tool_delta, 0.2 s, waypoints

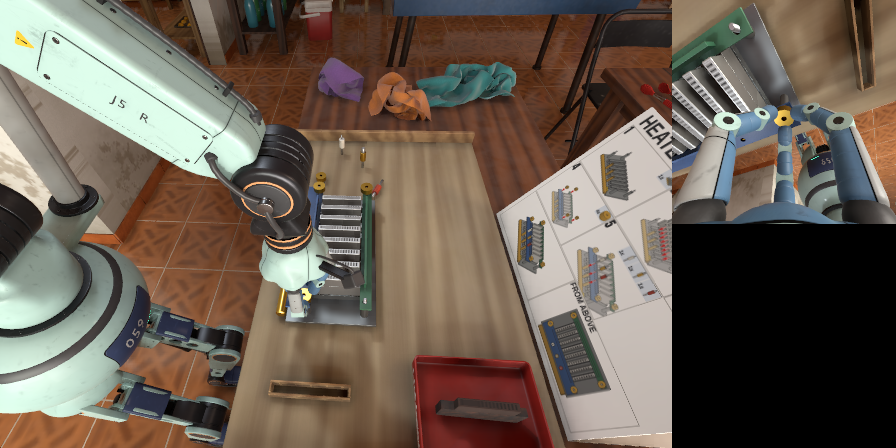R -68 474 250, 0 100 0, -86 0 -50, 19, tips 0 -17 146, 15 8 146, -14 10 146. Base. Camera 566, -3 77 64, 100 3 0

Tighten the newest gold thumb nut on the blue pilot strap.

R500500500500500500486t500500500i499500500m500499500 B500500500
